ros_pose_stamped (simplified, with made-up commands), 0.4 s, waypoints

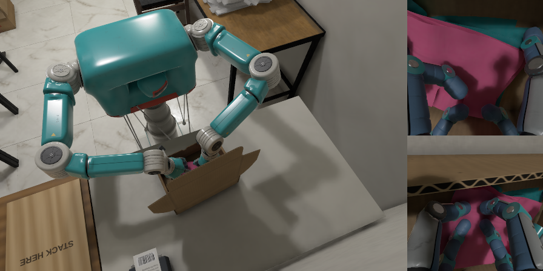R 452 10 23, -3 41 -91, 63 72 30, 20, tips 0 -16 123, 16 0 123, 0 17 123, -17 0 123. L 493 102 25, 13 -7 -99, -76 64 -15, 80, tips 0 74 123, 19 0 91, 0 -19 91, -20 0 91. Base. Camera 811 -25 944, -46 16 -88, 39 92 -3
right_pose: {position: {x: 0.4518, y: 0.0105, z: 0.0228}, orientation: {x: -0.324, y: -0.923, z: -0.192, w: 0.086}}
right_gripper: {position: 0.0196}
right_thumb: {thumb_x: 0.0000, thumb_y: -0.0163, thumb_z: 0.1230}
right_index: {index_x: 0.0164, index_y: 0.0000, index_z: 0.1232}
right_middle: {middle_x: 0.0000, middle_y: 0.0168, middle_z: 0.1232}
right_ring: {ring_x: -0.0167, ring_y: 0.0000, ring_z: 0.1232}
left_pose: {position: {x: 0.4930, y: 0.1023, z: 0.0252}, orientation: {x: -0.422, y: 0.903, z: -0.062, w: 0.045}}
left_gripper: {position: 0.0800}
left_thumb: {thumb_x: 0.0000, thumb_y: 0.0740, thumb_z: 0.1230}
left_index: {index_x: 0.0193, index_y: 0.0000, index_z: 0.0912}
left_middle: {middle_x: 0.0000, middle_y: -0.0194, middle_z: 0.0910}
left_ring: {ring_x: -0.0195, ring_y: 0.0000, ring_z: 0.0906}
base: {forward: 0.0000, left: 0.0000, turn_left: 0.000}

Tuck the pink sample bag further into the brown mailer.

right_pose: {position: {x: 0.4518, y: 0.0107, z: 0.0189}, orientation: {x: -0.324, y: -0.923, z: -0.191, w: 0.085}}
right_gripper: {position: 0.0246}
right_thumb: {thumb_x: 0.0000, thumb_y: -0.0217, thumb_z: 0.1251}
right_index: {index_x: 0.0174, index_y: 0.0000, index_z: 0.1236}
right_middle: {middle_x: 0.0000, middle_y: 0.0166, middle_z: 0.1236}
right_ring: {ring_x: -0.0204, ring_y: 0.0000, ring_z: 0.1238}
left_pose: {position: {x: 0.4938, y: 0.1041, z: 0.0252}, orientation: {x: -0.421, y: 0.903, z: -0.063, w: 0.047}}
left_gripper: {position: 0.0802}
left_thumb: {thumb_x: 0.0000, thumb_y: 0.0737, thumb_z: 0.1231}
left_index: {index_x: 0.0194, index_y: 0.0000, index_z: 0.0911}
left_middle: {middle_x: 0.0000, middle_y: -0.0188, middle_z: 0.0913}
left_ring: {ring_x: -0.0196, ring_y: 0.0000, ring_z: 0.0905}
base: {forward: -0.0002, left: 0.0000, turn_left: -0.001}
